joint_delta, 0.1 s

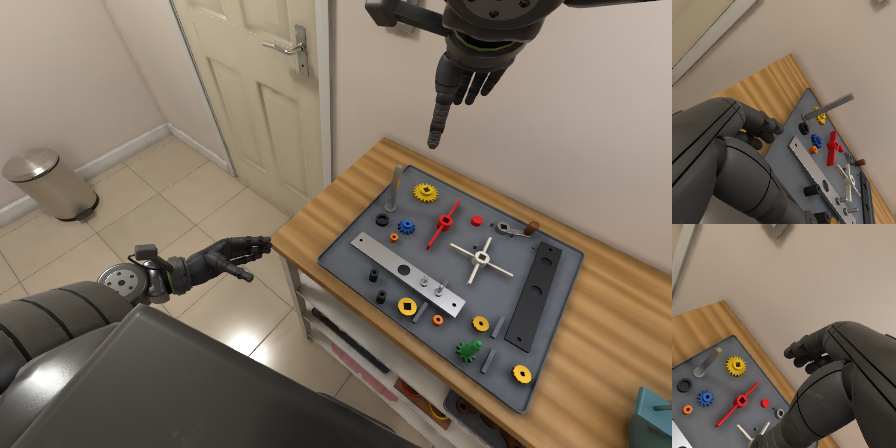R joints 141 11 -113 105 100 -67 89, 460 42 376, 0 0 -100, 100 0 0, 81, tips 13 -10 103, 18 89 104, 3 90 105, -11 90 102, -24 88 86. L joints -43 13 37 128 103 -59 30, 299 266 126, 29 -96 -3, -89 -29 36, 81, tips 13 10 103, 18 -89 104, 3 -90 105, -11 -90 102, -24 -88 86. Torso joints 778. Base. Camera 118 31 589, 54 24 -81, 41 -91 0

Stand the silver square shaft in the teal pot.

Rm500494500r500498500 B500500500
